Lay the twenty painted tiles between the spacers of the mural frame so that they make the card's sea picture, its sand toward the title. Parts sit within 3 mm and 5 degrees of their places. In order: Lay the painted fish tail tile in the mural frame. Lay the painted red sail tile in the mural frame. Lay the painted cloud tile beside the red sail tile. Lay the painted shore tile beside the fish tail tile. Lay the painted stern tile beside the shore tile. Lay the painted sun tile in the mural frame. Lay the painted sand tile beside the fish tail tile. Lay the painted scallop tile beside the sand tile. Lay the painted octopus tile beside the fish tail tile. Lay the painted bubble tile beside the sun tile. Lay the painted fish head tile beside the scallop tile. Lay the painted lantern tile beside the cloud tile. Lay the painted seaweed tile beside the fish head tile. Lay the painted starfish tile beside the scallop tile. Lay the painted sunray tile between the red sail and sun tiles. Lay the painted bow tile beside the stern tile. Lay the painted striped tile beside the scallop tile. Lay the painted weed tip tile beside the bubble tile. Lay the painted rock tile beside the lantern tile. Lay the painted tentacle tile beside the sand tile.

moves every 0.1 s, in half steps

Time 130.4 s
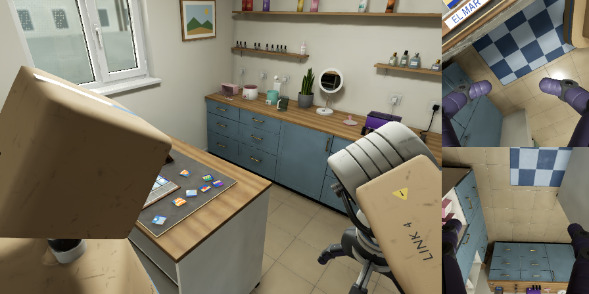C529 R564611322519596521426500567126t500426646i500574647e542551255 L367661464500600500534500406053t500535633i500465633e369574413

hold
hold
hold
hold
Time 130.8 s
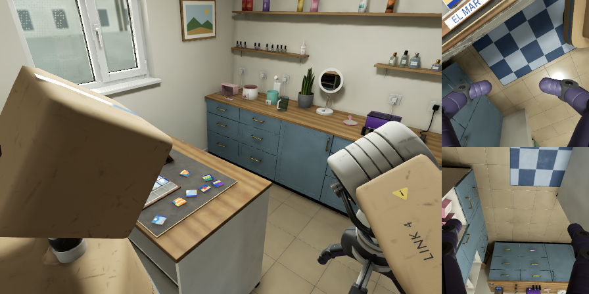C529 R563610322519596521425500567126t500426646i500574647e542551255 L367661464500600500534500406053t500535633i500465633e369574413

hold
B499501499
B497504497
B493507493
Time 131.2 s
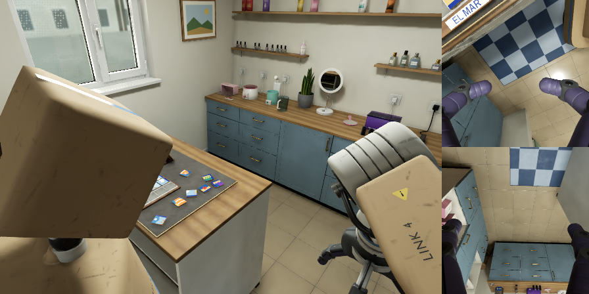C529 R563611322519596521426500567126t500426646i500574647e541551255 L367661464500600500534500406053t500535633i500465633e368574413

B490511490
B487514487
B484518483
B481521480
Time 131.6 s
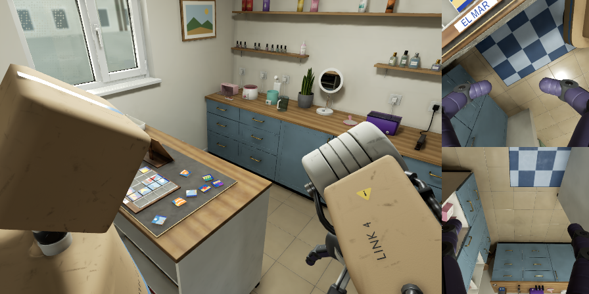C529 R556610320520596521428500570126t500426646i500574647e531551254 L365661471500600500530500405053t500535633i500465633e365574420

B478525478
B475527475
B473530473
B471532471
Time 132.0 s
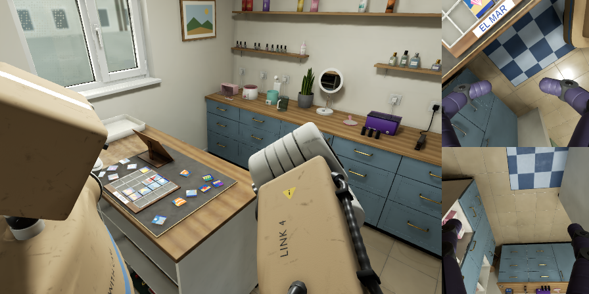C529 R542610319522596519434500575126t500426646i500574647e512551255 L364661483500600500523500403053t500535633i500465633e360574432

B470534469
B468537466
B467539465
B465540464
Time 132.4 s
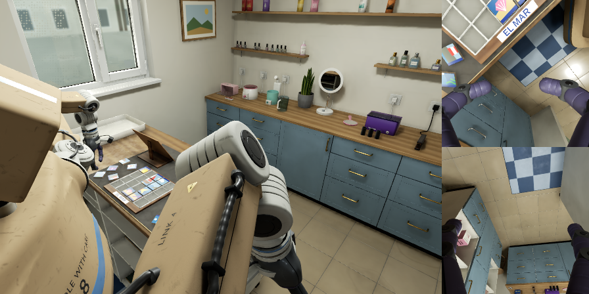C529 R524611318523596517442500581126t500426646i500574647e488551258 L363661500500600500513500401053t500535633i500465633e354574449

B464540463
B463542462
B465541463
B464542462
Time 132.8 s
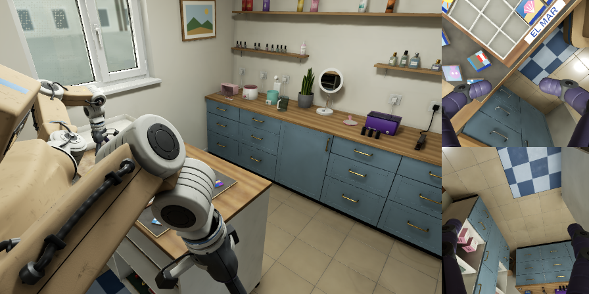C529 R504610320525596514451500587126t500426646i500574647e461551264 L364661518500600500502500400053t500535633i500465633e349574469

B464541463
B465540464
B466540464
B467538465
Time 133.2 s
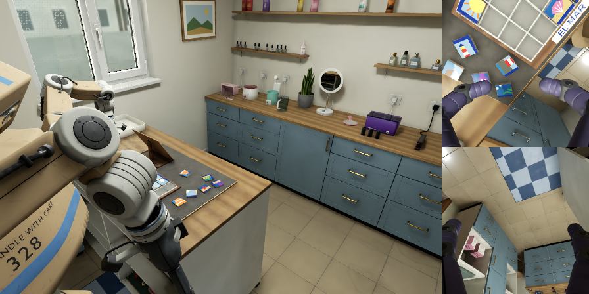C529 R484610324527596511461500592126t500426646i500574647e435551273 L367661536500600500491500400053t500535633i500465633e347574489

B469535468
B470534470
B472531472
B474529473
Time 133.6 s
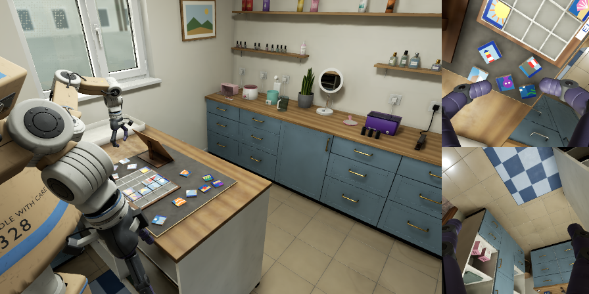C529 R468611329527596509470500595126t500426646i500574647e415551282 L371661551500600500481500402053t500535633i500465633e346574506

B477526476
B479523479
B483519482
B486516485
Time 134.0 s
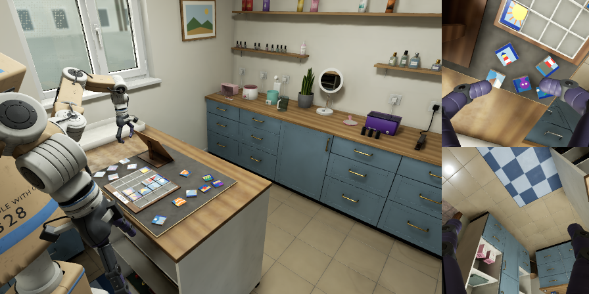C529 R457610333528596507476500597126t500426646i500574647e401551290 L374661561500600500475500403053t500535633i500465633e347574518

B489513489
B492509492
B495505495
hold
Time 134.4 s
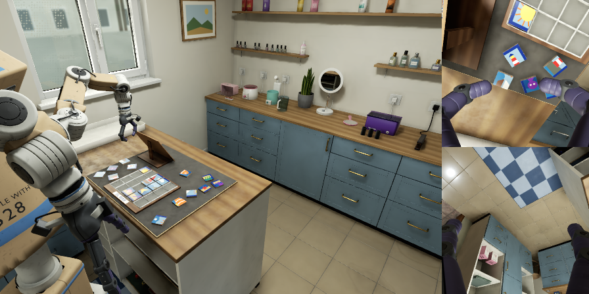C529 R452610335528596506479500598126t500426646i500574647e395551293 L376661566500600500472500404053t500535633i500465633e348574523

hold
hold
hold
hold
